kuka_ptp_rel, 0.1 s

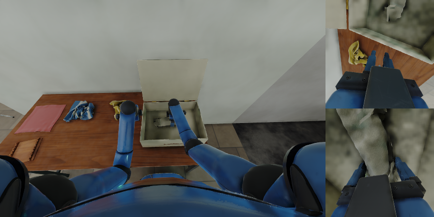R joints -13 25 68 0 -94 -76, 573 -98 26, -1 0 -100, 100 -1 -1, 88. L joints -10 9 121 -3 -108 -77, 517 152 195, 37 -1 -93, -93 -8 -37, 25. Torso joints 715. Base. Camera 104 -3 833, 60 -2 -80, -4 -100 0

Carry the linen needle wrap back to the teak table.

R: GRIP(84.2)
